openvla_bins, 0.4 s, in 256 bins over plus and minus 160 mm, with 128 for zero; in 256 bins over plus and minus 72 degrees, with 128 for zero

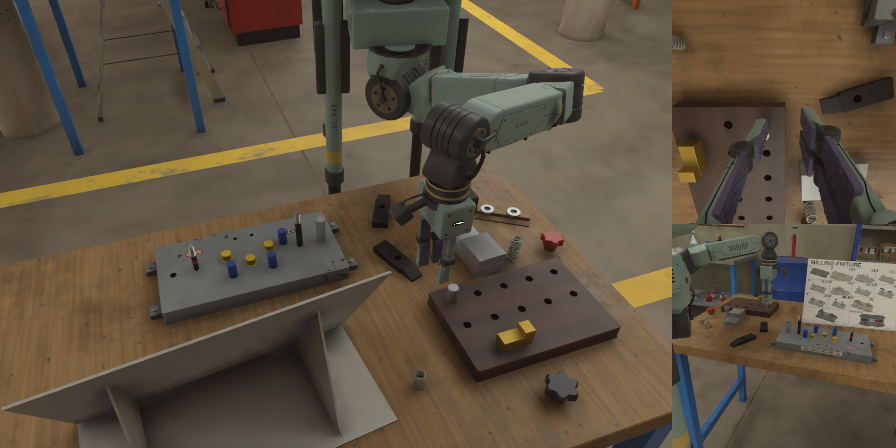R 163 64 901, 2 76 65, -32 -61 72, 34. Base. Camera 731, -2 -76 -65

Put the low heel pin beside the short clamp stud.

145 137 120 128 128 128 73 128 128 128
